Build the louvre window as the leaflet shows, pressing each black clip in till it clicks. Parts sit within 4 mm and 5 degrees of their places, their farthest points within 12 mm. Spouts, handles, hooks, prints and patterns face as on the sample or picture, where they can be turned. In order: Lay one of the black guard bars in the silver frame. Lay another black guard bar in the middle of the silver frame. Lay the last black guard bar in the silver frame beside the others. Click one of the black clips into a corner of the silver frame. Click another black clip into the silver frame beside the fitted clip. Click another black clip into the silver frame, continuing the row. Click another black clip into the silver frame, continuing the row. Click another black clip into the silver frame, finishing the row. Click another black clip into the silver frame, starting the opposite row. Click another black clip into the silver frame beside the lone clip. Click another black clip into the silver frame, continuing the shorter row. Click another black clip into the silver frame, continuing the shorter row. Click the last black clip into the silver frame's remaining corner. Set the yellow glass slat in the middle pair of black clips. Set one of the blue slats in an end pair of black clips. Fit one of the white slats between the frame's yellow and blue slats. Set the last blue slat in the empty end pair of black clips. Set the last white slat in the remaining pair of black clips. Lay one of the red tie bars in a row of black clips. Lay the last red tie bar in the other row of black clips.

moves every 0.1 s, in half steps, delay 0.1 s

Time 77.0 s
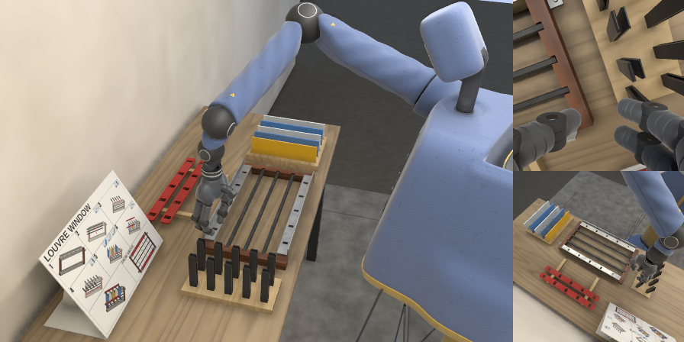C533 R471756575502600500441501419034t500471677i515528678m485527678e537622647

R455486442499488503500e472496445
R463502454
R478518471
R491516487
hold
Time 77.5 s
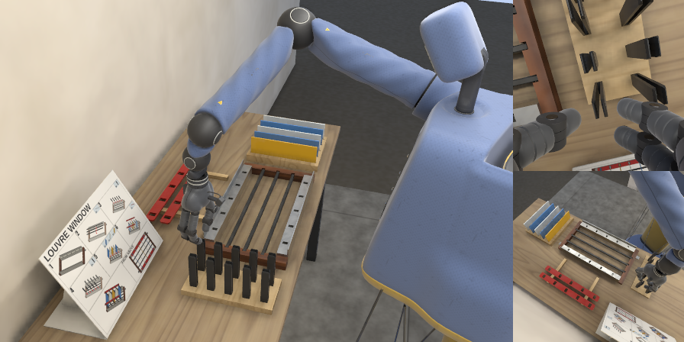C533 R462756565501600500448501415034t500471676i515528678m485527678e530623635

hold
hold
hold
hold
R502510499t500505500i500495500m500494500
R504524500498498501500
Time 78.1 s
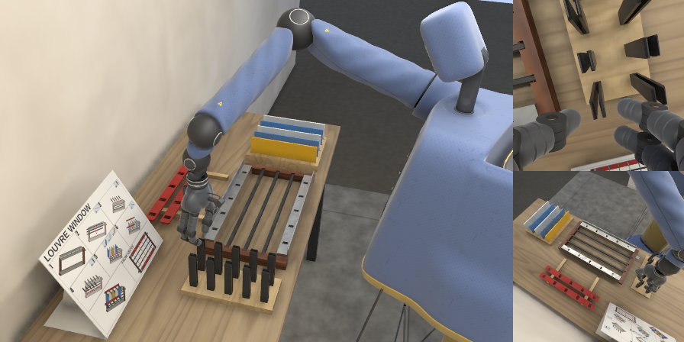C533 R462757564500600500448500415034t500471676i515528678m485527678e530623635

R504536500t500505500i500495500m500494500
R503540501500500500500t500505500i500495500m500494500
R502536499t500505500i500495500m500494500
R501528497t500505500i500495500m500494500
R501518497t500505500i500495500m500494500e494514496
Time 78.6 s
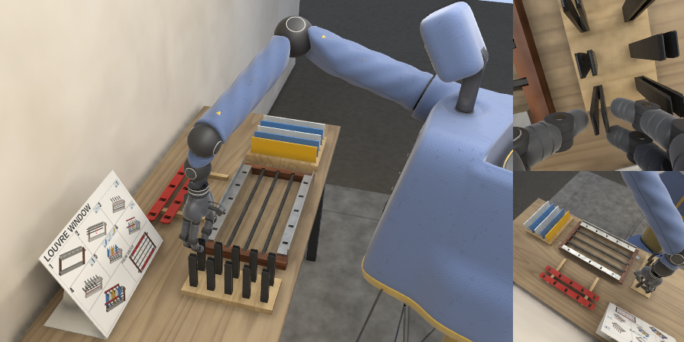C533 R462765565501600499448500414019t500478676i515521678m485519679e528630636

R501510497t500505500i500495500m500494500e496506496
R501502497t500505500i500495500m500494500
Rt500499500i500499500m500494500
R502500499t500506498i500495498m500495498
Rt500518491i500485493m500487493
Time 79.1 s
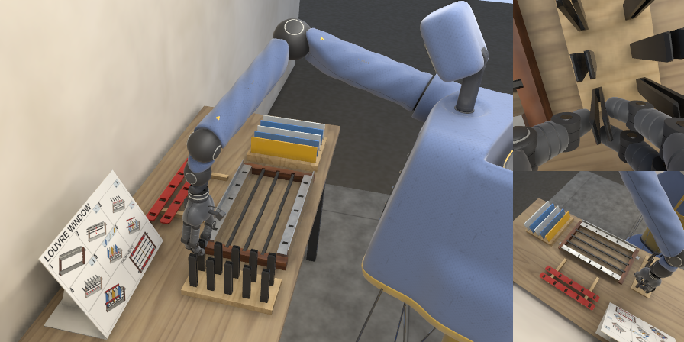C533 R462769564500600499448500415007t500484677i515515679m485511679e528631635

Rt500524488i500482492m500485492
Ri500481492
R501494497t500522489i500480491
R502474499t500522489i500479491
R503452505t500523488m500488494
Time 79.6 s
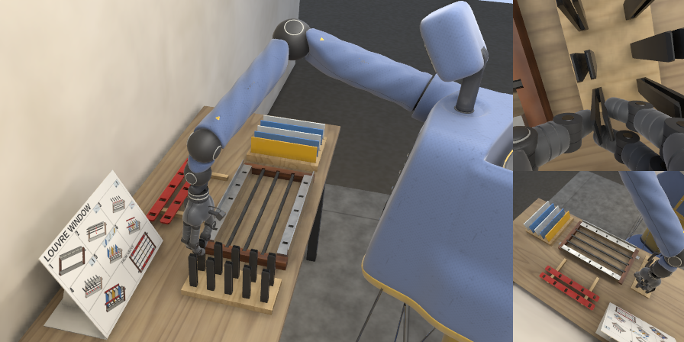C533 R462769564500600499448500415001t500487675i515515678m485506676e528631636

R509440536t500525487i500477489m500486493
R519444569i500476489e541460553
R523458598498502501500t500526486i500474488m500485493e552466572
R526474608497504499500t500527485m500484492
R526484613i500473487
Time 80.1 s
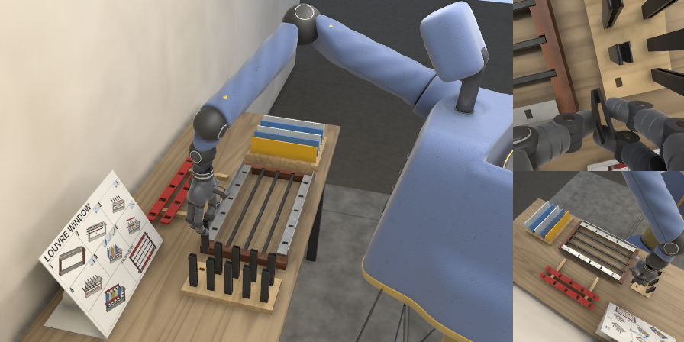C533 R465758574500600499448499415000t500488675i515515678m485506676e536622646

R525488611499502498500e557490577
R524490609499502498500e556492570
R526490608500502500500e558490567
R526490608500502500500e559494564
R525488611500504500500m500486493e559494560
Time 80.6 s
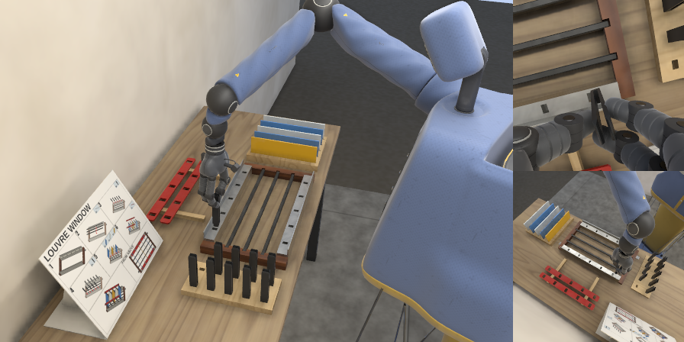C533 R472754606500600497446497416000t500488675i515515678m485505676e552619666

R524488609499504498500e558498556
R526490608e558498553
R526490608500502500500e556498548
R524490609500502500500e557498545
R524488609500502500500e555500542
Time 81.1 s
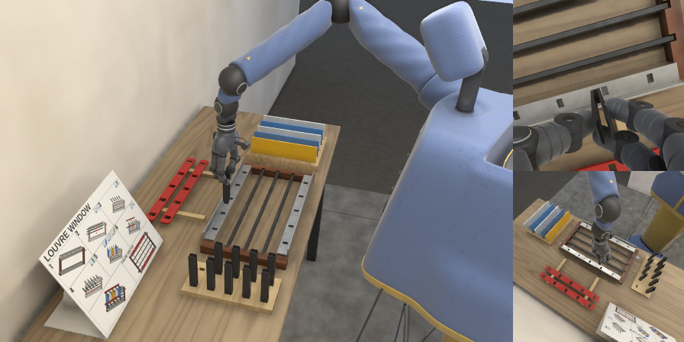C533 R479752636500600496444496417000t500488675i515515678m485505676e569617680

R526488608500502500500e554502540
R527488610500504500500e551498535
R526490608e548502532
R524490609499502498500
R523490607499502498500t500528484i500471485e547532539
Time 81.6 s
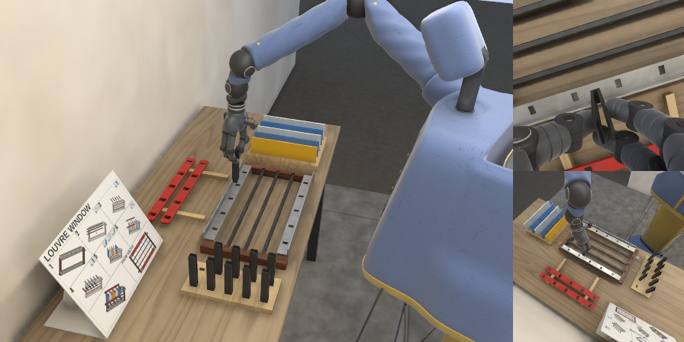C533 R486750665499600494442495419000t500488675i515515678m485505676e584616690

R524494600500504500500e541536537
R523502589500504500500e532528528
R516510572500502500500e520518517
R513522556e512538519
R508532534e508552521
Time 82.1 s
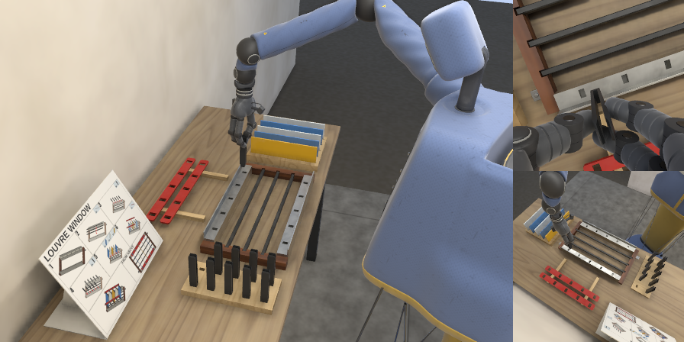C533 R492750690500600492440494420000t500488675i515515678m485505676e594621698

R505536515e499552516
R502524504e495532507
Re496512502
hold
hold
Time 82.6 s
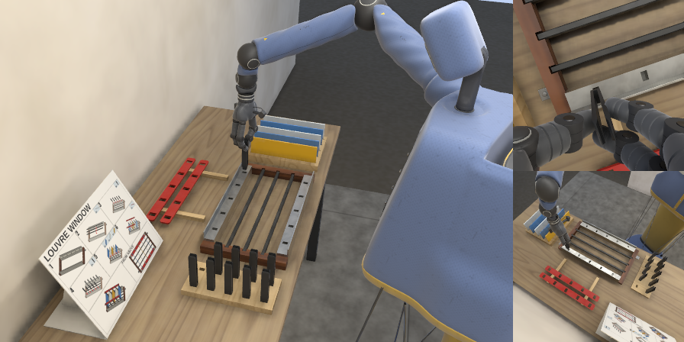C533 R493758696500600493440494420000t500488675i515515678m485505676e595629701

hold
Ri500470484m500487494
R499504498
R497514499498498501500
R497518499
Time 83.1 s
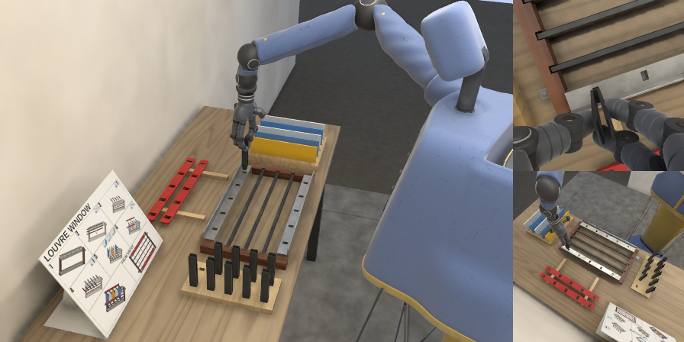C533 R493758696500600493440494420000t500488675i515515678m485505676e595629701

R499518498498498501500
R501516497
R503514496
R501516497
R500520496
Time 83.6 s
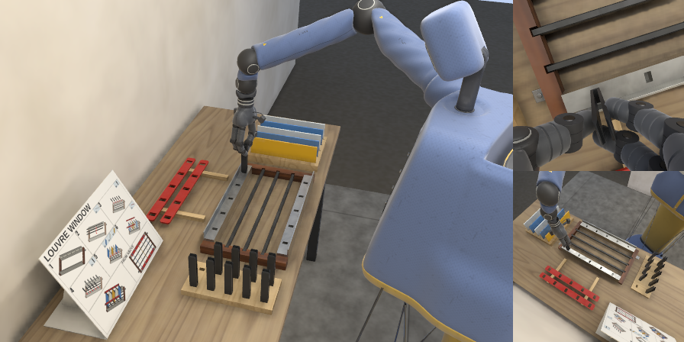C533 R492763696499600491441493419000t500488675i515515678m485505676e594633702

R500522496
R503530496
R504534498i500474488m500480489
hold
R498522496e489510496
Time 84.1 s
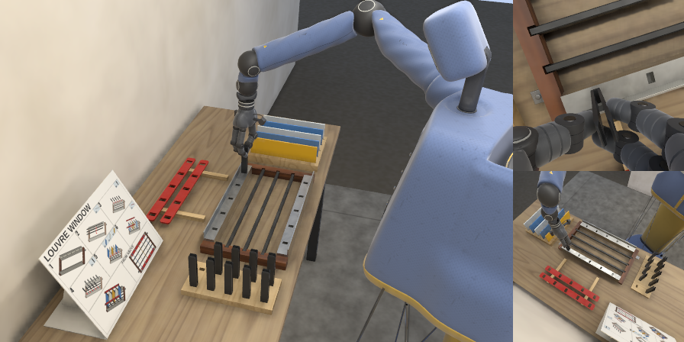C533 R493765696499600491441492419000t500490674i515516677m485504675e594635702

R500508496
R500500496
hold
hold
R500500496t500514493i500486495m500491495
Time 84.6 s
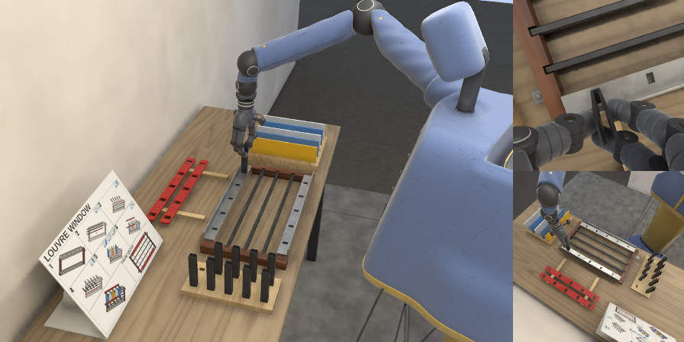C533 R493765696499600491441492419000t500489674i515516677m485504675e594634702

Rt500500499i500499500m500499500
R498498496t500499500i500501500m500501500
Rt500498500i500503500m500502500
R500496496t500498500i500503500m500504500
R502490495t500492501i500508500m500514501
R503470496t500484501i500511500m500523501
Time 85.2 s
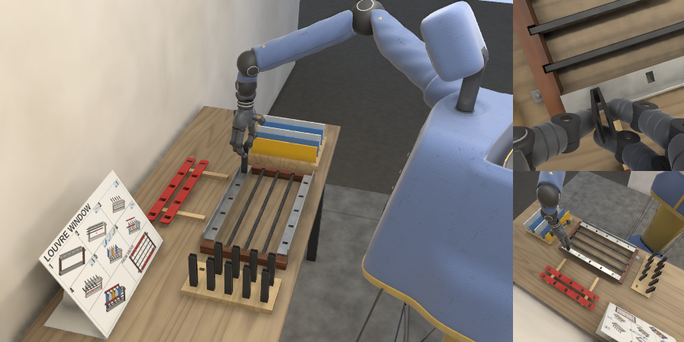C533 R492765696499600491441493419004t500486674i515519677m485506676e594634702

R502448495t500487502i500507501m500518502
R499424485t500493501m500510501
R497414468e500454487
R491430433
R488460401502498499500
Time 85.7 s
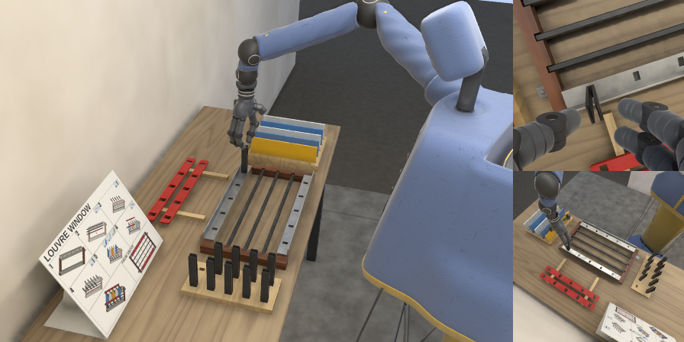C533 R492753694499600492441492419034t500471676i515528678m485527678e597626701

R486486384
R487494381502498499500e457496477
R487500381502498499500e453496474
R487500381502498499500e451500473
R490504382e451506473
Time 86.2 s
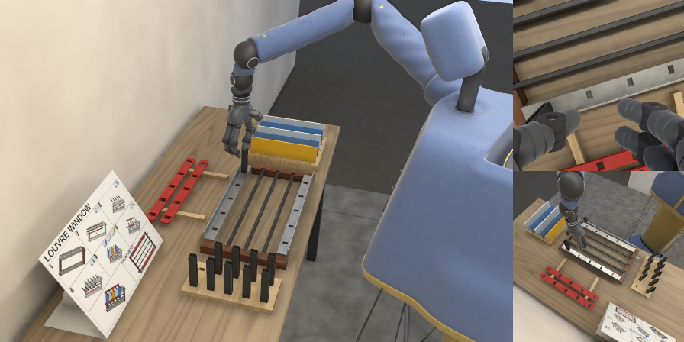C533 R488746665499600494442495418034t500471676i515528678m485528678e589621696

R487504381500496500500
R487504381
R488504383502498499500
R488504383502498499500e438504457
R487504381e438502453
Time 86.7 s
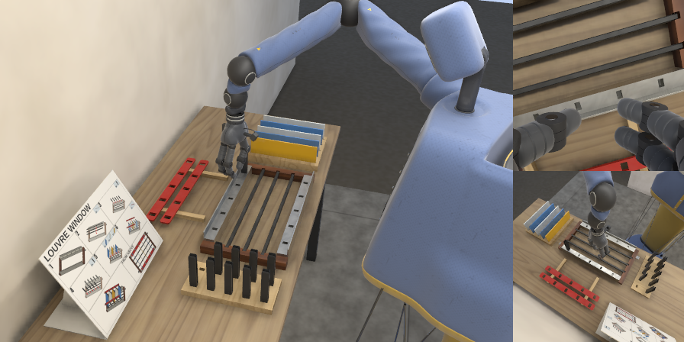C533 R485748635500600495444496417034t500471676i515528678m485528678e574622687

R487504381500498500500
R488504383502498499500
R488504383503498501500
R487504381e435508439
R487504381500498500500e437506433
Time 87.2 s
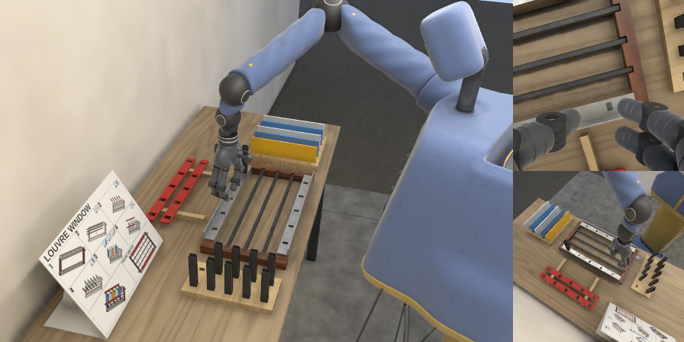C533 R481749608501600497445498416034t500471676i515528678m485528678e557623673

R488504383500496500500e437508429
R489508385503496501500
R488508387503496501500
R490510395
R490514409e455518438
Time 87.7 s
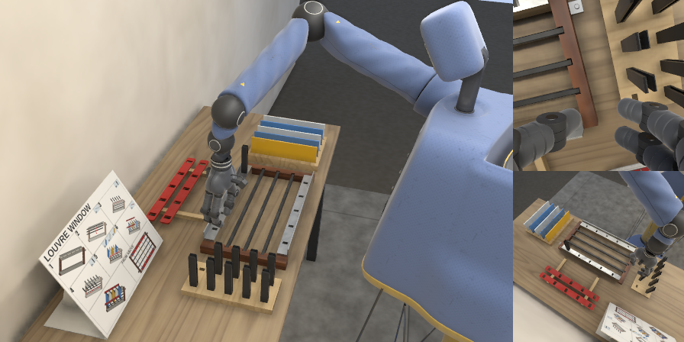C533 R478751578500600499447500415034t500471676i515528678m485528678e540624654

R494522436
R496528462
R499520485
hold
R502498499
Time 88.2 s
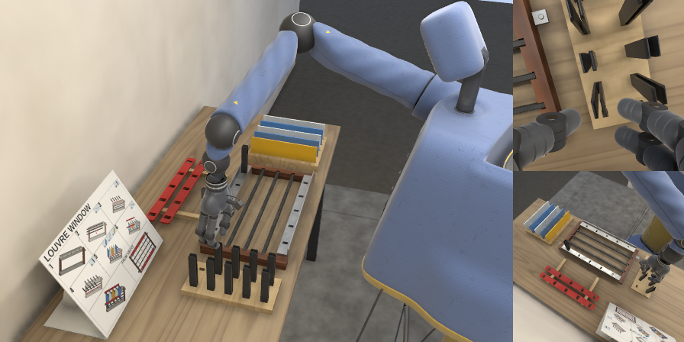C533 R475757561501600499448500415034t500471676i515528678m485528678e532629643

hold
R501500497t500503501i500495500m500497501
R501512497t500504501i500494500m500496501
R502526499t500505500i500494500m500496500
R502538499t500506500i500494500m500494500
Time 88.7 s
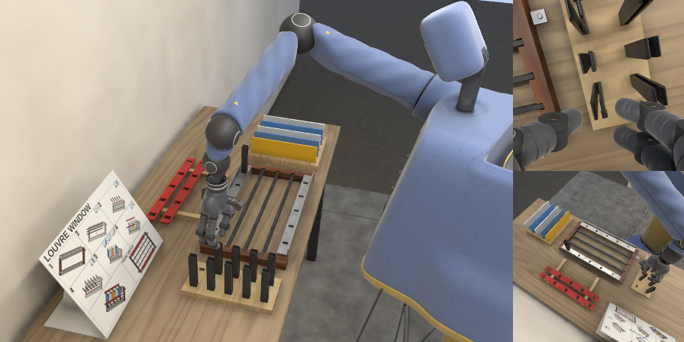C533 R475758561500600499448499415029t500473677i515524678m485526678e532630644

R502540499t500506500i500494500m500494500
R503536496t500506500i500494500m500495500
R501528497t500506500i500494500m500494500e494518496
R501518497t500506500i500494500m500494500
R501510497t500506500i500494500m500494500
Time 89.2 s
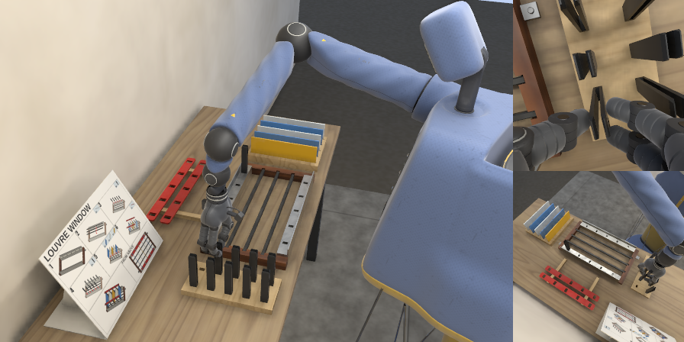C533 R476767561501600499448500415012t500482677i515516678m485518678e530636643

Rt500500499i500499499m500494499
Rt500499499m500494500
Rm500495500
Rt500502500m500500499
Rt500514495i500490497m500493496
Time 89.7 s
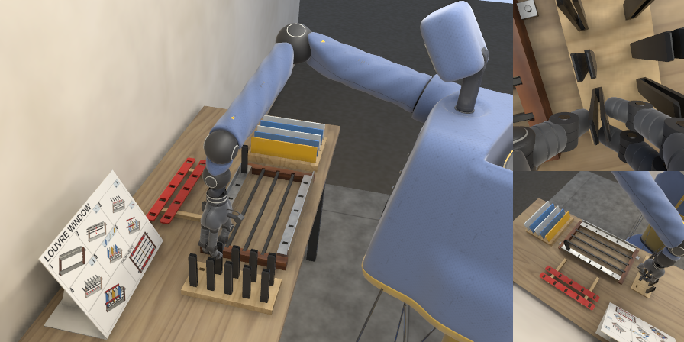C533 R476769561500600499448499415007t500483677i515515678m485511678e530637643

Rt500525488i500481492m500484492
R502496499t500531482i500473487m500477488
R502476499i500472487m500481490
R502454508i500471486m500483491
R505450545m500484492
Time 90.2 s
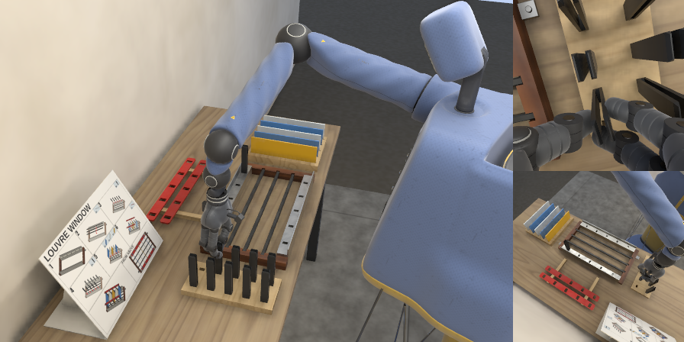C533 R476769561501600499448499415000t500487675i515515678m485505675e530636643

R509460585500502500500t500528484e546470564
R510470609e559474580
R511478615497504499500e562484583
R510482614497504499500e563490580
R510484614e563492576
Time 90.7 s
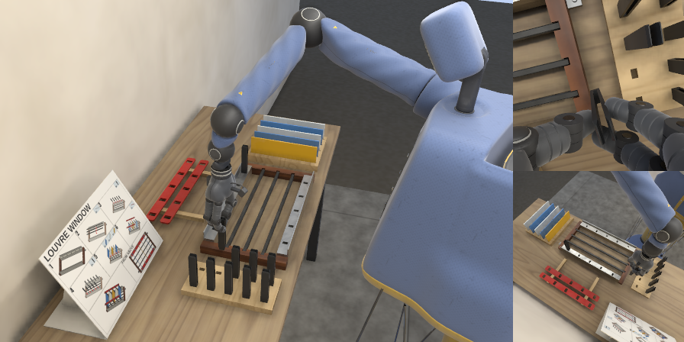C533 R478758582500600498447498415000t500488675i515515678m485504675e543629659

R510484612498502501500e564490569
R510484612m500485493
R510484614499504498500
R510484614
R510484612500502500500e562492552
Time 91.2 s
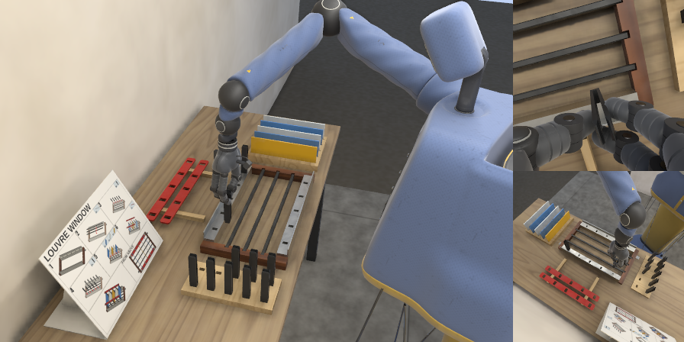C533 R481755612500600496445496417000t500488675i515515678m485505675e560626677

R510484612498502501500e559494546
R511484611498504501500i500470485e557496543
R510484614500504500500e556498539
R510486614500504500500e551500535
R509490610497504499500e548502532
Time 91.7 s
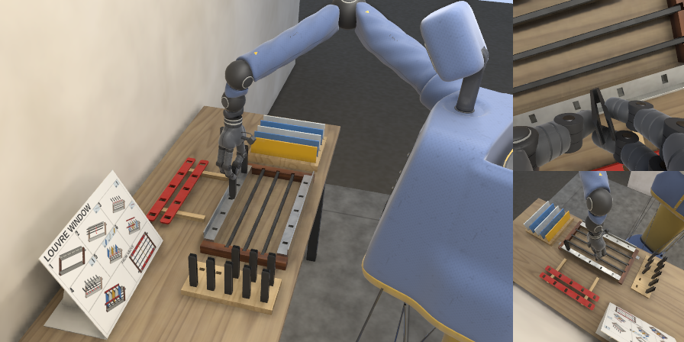C533 R484751642500600494442495418000t500488675i515515678m485505675e576624689

R509494597
R508498581500502500500
R507506571
R507516562
R506528542
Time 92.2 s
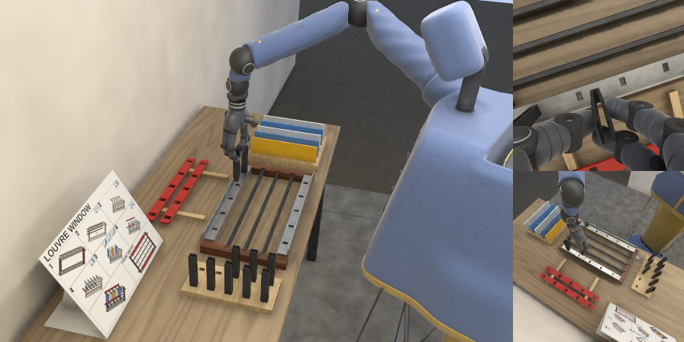C533 R486751667500600492441493420000t500488675i515515678m485504675e586625696

R504532521i500469484m500486493
R500522504
hold
hold
R503496496
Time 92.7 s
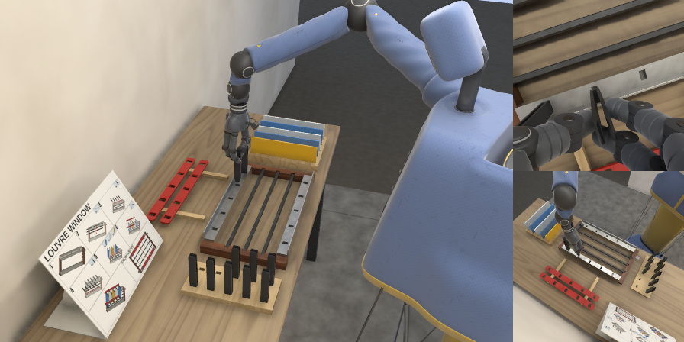C533 R486757674500600492441493420000t500488675i515515678m485505675e587629697

Re496500497
hold
R501502497
R502514499498498501500
R504520498498496501500m500487494
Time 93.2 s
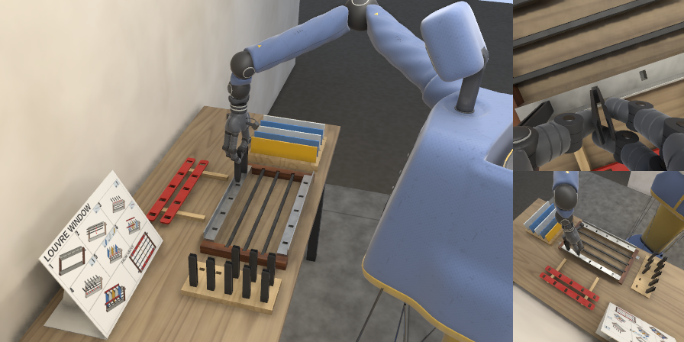C533 R487758674499600492441493420000t500488675i515515678m485505675e587628697

R504520498
R501514497
R499514498
R498516496
R501520497
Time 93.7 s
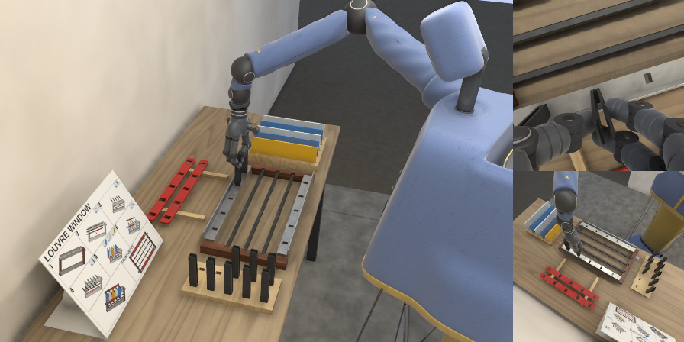C533 R487763674499600491442493419000t500488675i515515678m485505676e587632698

R501522497
R503530496
R501532497500500500500i500473488m500482490e491520500
R501532497
R501524497
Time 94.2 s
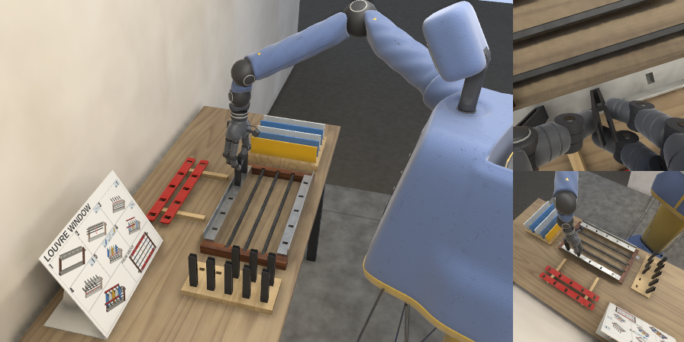C533 R487765674499600491442492419000t500489674i515515677m485504675e586634698

R503508496
R503502496
R503502496
hold
hold
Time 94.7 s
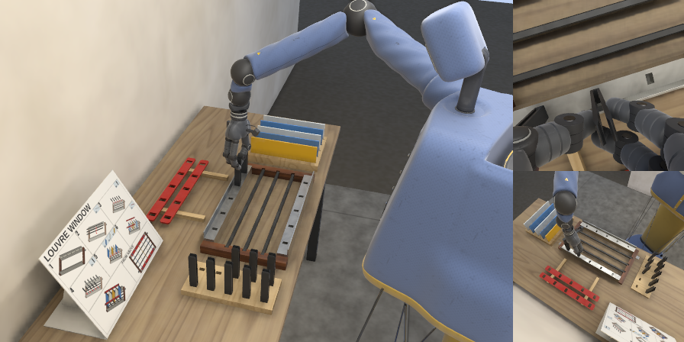C533 R487765674499600491442492419000t500489674i515515678m485504675e586633698

R501502497t500514493i500486495m500491496
R501500497t500501500i500499500m500499500
R501498497t500499500i500501500m500501500
Rt500498500i500502500m500502500
R501498497t500497499i500503499m500503499
R503492496t500491501i500507500m500514501
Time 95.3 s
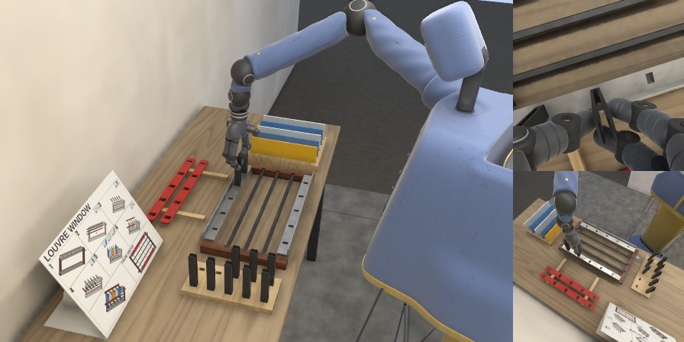C533 R487765674499600491442492419004t500486675i515518678m485506675e586633698

R502474495t500486501i500513500m500523502
R502452495i500509500m500524502
R501426488t500494501i500503500m500511501e508462494
R501412475t500498501m500502501e508450489
R501430441t500499501e495462485
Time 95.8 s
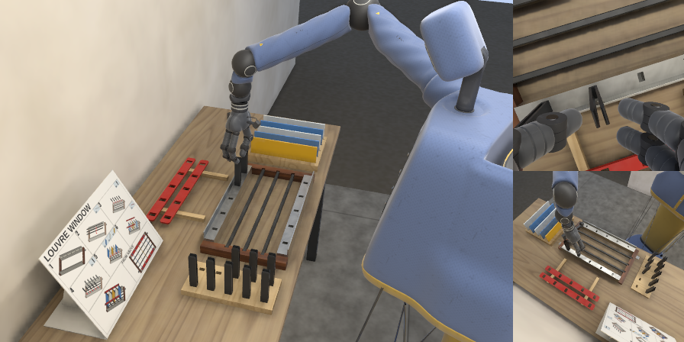C533 R487756673499600491442492419035t500472676i515529678m485530677e589628698

R502460407502498499500e482480482
R502484389m500499500e469492480
R501492387502498499500e461498477
R503498386502498499500e458500474
R505504385502498499500e454502472
